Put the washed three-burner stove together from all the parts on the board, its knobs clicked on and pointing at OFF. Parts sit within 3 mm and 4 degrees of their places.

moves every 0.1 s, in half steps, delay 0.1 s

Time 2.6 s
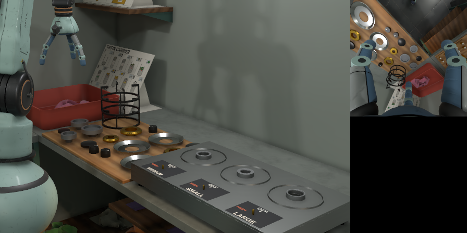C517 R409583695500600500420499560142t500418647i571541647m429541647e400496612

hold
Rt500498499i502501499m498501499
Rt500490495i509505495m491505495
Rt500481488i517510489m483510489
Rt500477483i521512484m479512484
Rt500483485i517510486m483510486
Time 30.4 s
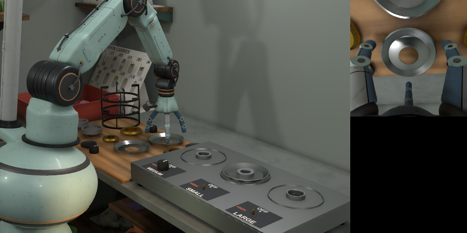C517 R495659722500600500494500600142t500420647i568540647m431540647e464531673

R500518500t500502499i498499499m502499499
R500508500t500507500i496498500m504498500
R500504500t500504501i492496502m508495502
Rt500514504i479488505m521488505
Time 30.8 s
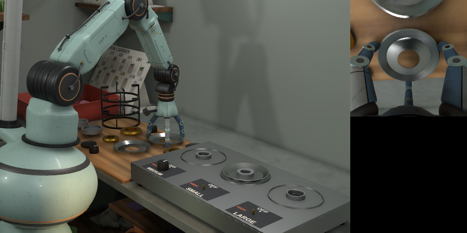C517 R495663722500600500494500600133t500425647i565537648m436537648e465534675

Rt500521504i469482504m531482504
Rm529484503
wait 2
R500496500
R500486500
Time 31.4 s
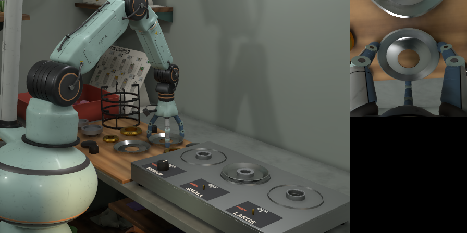C517 R495663722500600500494500600130t500426649i563536649m438535649e465534675

R502468496
R507452488
R519440468
R533436445
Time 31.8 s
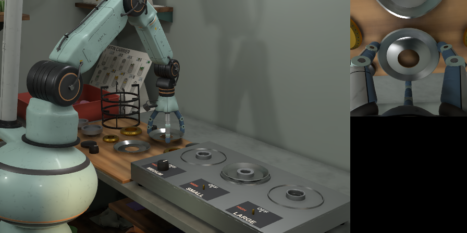C517 R496656721500600500494500600130t500426649i563536649m438535649e464530672

R545446420
R556460400i471482503m529486503
R561474392
R563486389
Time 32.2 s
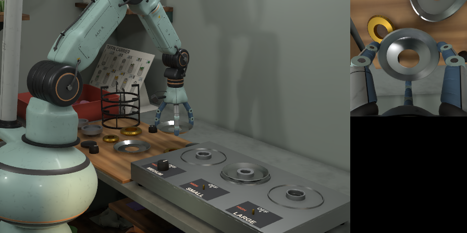C517 R505645704500600501494499600130t500426649i563536649m438535649e465520660

R564492387
R564494387
R563496389
R564496387
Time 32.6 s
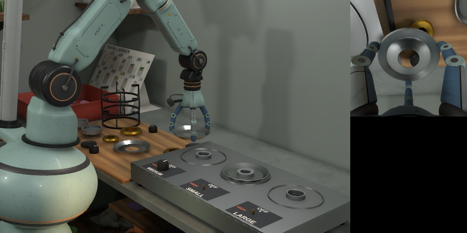C517 R519642680500600501494499600130t500426649i564535649m438536649e470516648

R563494389
R563496389
R563496389
R563496389t500521503i469484503
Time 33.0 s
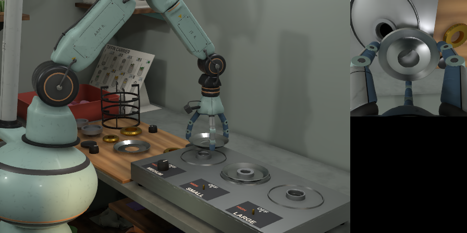C517 R533641655500600501494499600130t500426649i564535649m438536649e476516637

R564496390
R566496389
R563496389
R563496389
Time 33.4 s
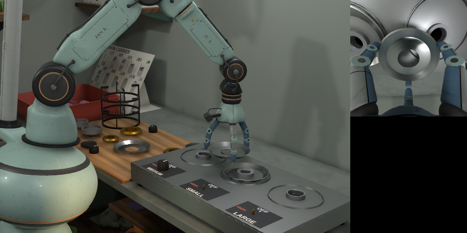C517 R547640630500600501494499600130t500426649i563536649m438536649e483520626

R563494389
R564494387
R564496387
R564498387
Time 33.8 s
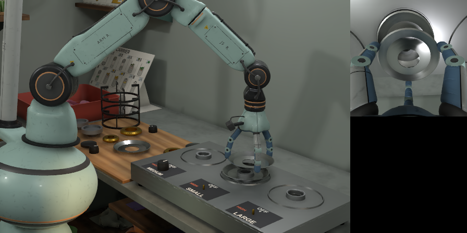C517 R561639606500600501494499600130t500426649i563536649m438536649e491527613

R564496387
R561496390
R554500401
R547504419
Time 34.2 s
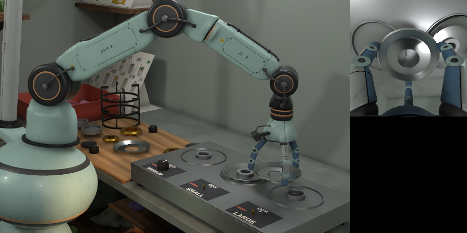C517 R575638581500600500493500600130t500426649i563536649m438536649e499540600

R534512443
R522520464
R511518483
R504512495t501521503i470482503m528486502
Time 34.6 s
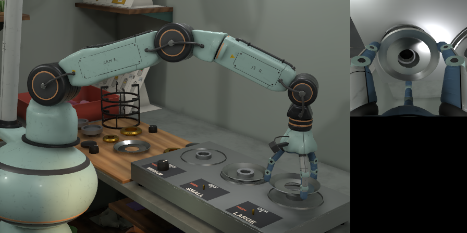C517 R583641568500600500493500600130t500426649i563536649m438536649e503554592

R500506500
R500502500
hold
hold
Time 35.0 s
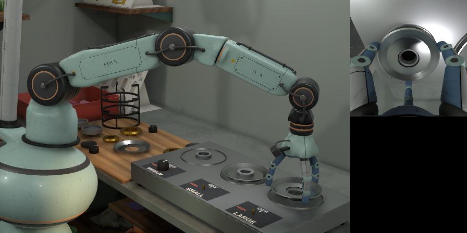C517 R583643567500600500494500600130t500426649i564535649m438536649e504555592

hold
R501504502498500501500
R501508502
R501510502
R501510502
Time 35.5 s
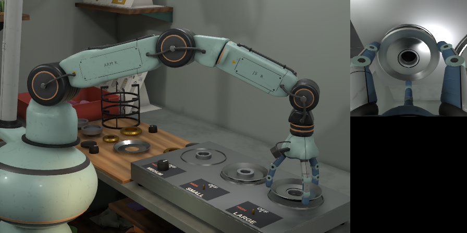C517 R583644567500600499494501600130t500426649i564535649m439536649e504556592

R500512500t501521504i469483503m527486503
R500512500t501516503i477487504m520489503
R500510500t500505501i492496502m507496501
Rt500499500i501501500m499501500
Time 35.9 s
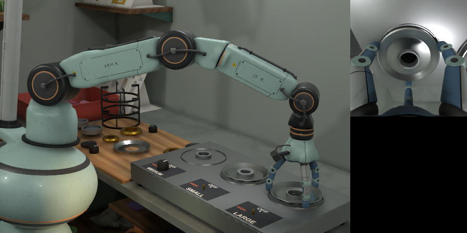C517 R584646567500600499494501600130t500425649i564535649m438535649e505557592

Rt500497500i503501500m498502501
R498504501t500495500i504502499m496502500
Rt500492498i506504497m493504498
R500502500t500495498i507506496m492505496
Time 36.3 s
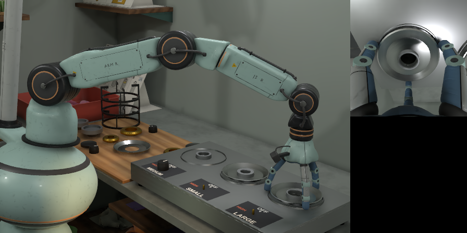C517 R583647567500600499494501600140t500420648i568538648m433538649e505557592

R502498499i503503498
R500490500m498501499
R497478502t500500499
R486466514
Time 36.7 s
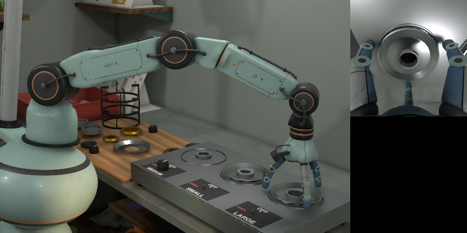C517 R583645567500600499494501600142t500417646i572541645m427542646e505557592

R472462533t500499499i501501500m500500499
R451470557
R434484575
R424494584
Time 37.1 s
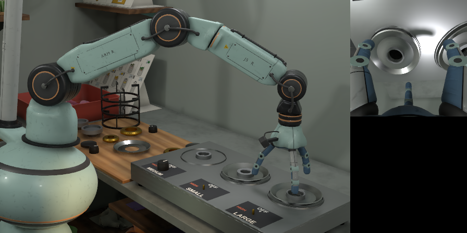C517 R575639576500600499494501600142t500416645i573542645m428542645e500543597

R418502590500498500500
R415504593501498502500
R415504593
R418504593
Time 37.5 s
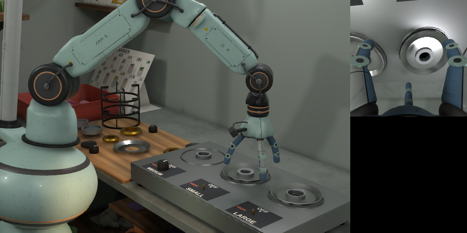C517 R558639596501600499493501600142t500416645i573542645m427542645e490526608

R416504594501498502500
R415504593
R416504594
R418504593
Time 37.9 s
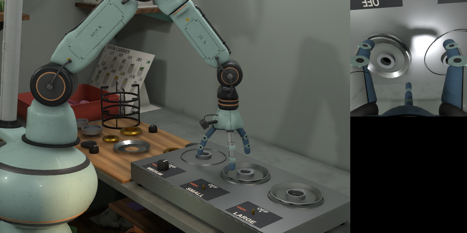C517 R539640616501600499492501600142t500416645i573542645m427542645e480516619

R418504593501498502500
R418504593
R418504590
R417504591
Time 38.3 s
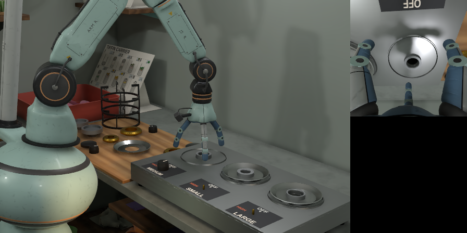C517 R521641637500600499491501600142t500416645i573542645m427542645e471510628

R418504593501498502500
R418504593
R418504593
R419504592
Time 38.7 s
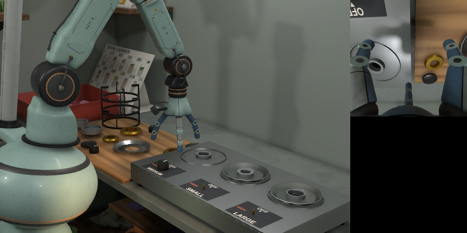C517 R503642657500600499490501600142t500416645i573542645m427542645e462506637

R418504593503498501500
R418504593
R419504595
R419508595501498502500
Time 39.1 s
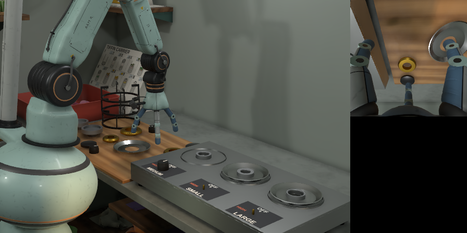C517 R485643677501600500490501599142t500416645i573542645m427542645e455505645

R419512592
R430520583
R443528566
R464536543
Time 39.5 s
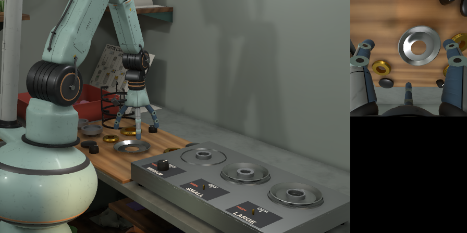C517 R468646696500600499489501599142t500416645i573542645m427542645e449508656

R482538524
R493528512
R498516504
R500508500
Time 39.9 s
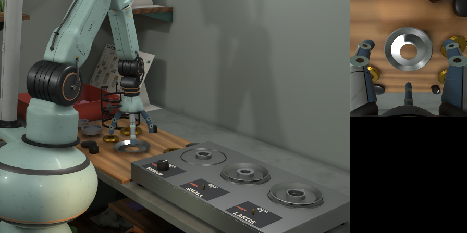C517 R464653701500600500489500599142t500416645i573542645m427542645e449513663

hold
hold
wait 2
R501514497
R501528497t500502501i497498501m502499502
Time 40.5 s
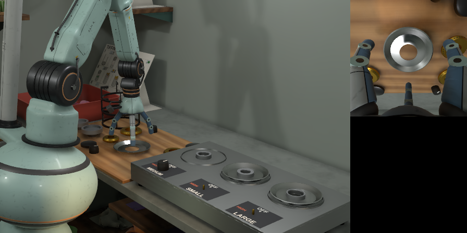C517 R464653701500600500489500599142t500416645i573542645m427542645e450514664

R500534500
R501534502t500504501i496498501
R500528500t500504501i496498502m502499501
R499518498t500510503i488493504m511494504
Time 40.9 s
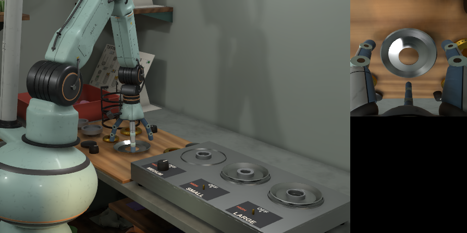C517 R464660701500600500489500599142t500418646i570540646m429541647e452518668

R500510500t500509500i491495500m509495500
Rt500508499m508495499
Rt500502501i498499501m502499501
Rt500510504i485491505m515492506
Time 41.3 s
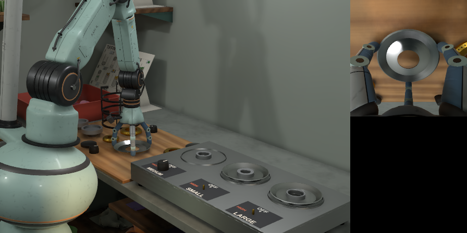C517 R464663700500600500489500599132t500426647i563537647m435537647e453520670

Rt500519505i472483505m528484506
Rt500522503i470482503m531482504
Rm529483503
R500496500
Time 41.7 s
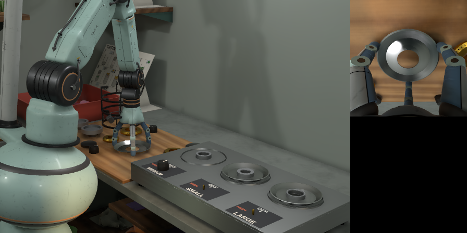C517 R464663700500600500489500599130t500426648i562536649m437537649e453520670

R502486499
R504468495m528483503
R511454488
R531448470
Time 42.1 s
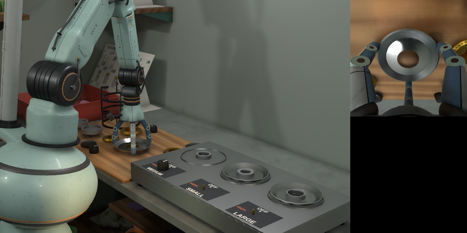C517 R465659700500600500489500599130t500426648i562536649m437537649e452517667

R552446451
R568454436
R576466426
R581476422
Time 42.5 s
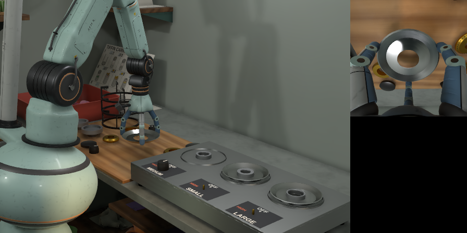C517 R475648690500600500489499599130t500426648i562536649m437537649e453510655

R581482420
R581484420i472482502m527482503
R582484421497500499500
R582484421
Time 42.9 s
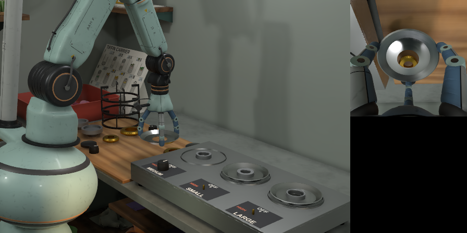C517 R492644673499600501489499599130t500426648i562536649m437536649e458507645

R584486420
R582486421
R581486420
R576488426
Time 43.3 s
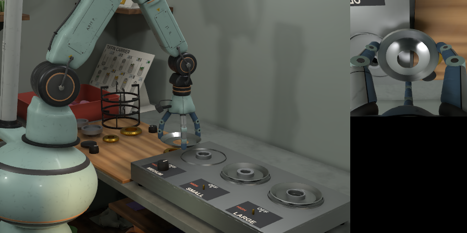C517 R510640656499600500489500599130t500426648i562535649m437536649e464507636

R568494436
R548506453
R531518470t500523503i473481502
R516518487
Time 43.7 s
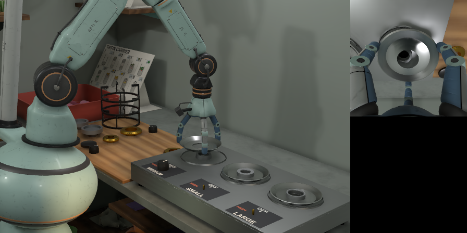C517 R524639642499600500489500599130t500426648i562535649m437536649e471510631

R505512497
R500506500
hold
hold
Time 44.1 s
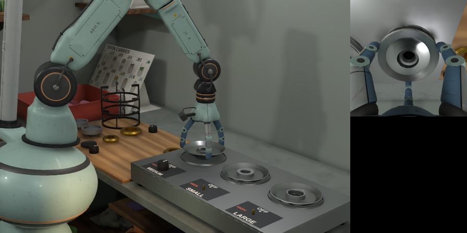C517 R526642640500600499489500599130t500425648i562535649m437536649e473512630

hold
hold
R499504503m526482503
R498508504
R497512502
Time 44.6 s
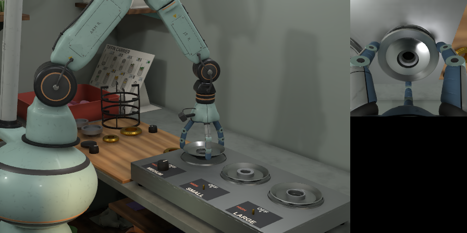C517 R526643640500600499489501599130t500425648i562535649m437536649e473512631

R498514501
R500516500
R500514500t500518503i480486503m519487503
R500510500t500506502i493495502m506496502
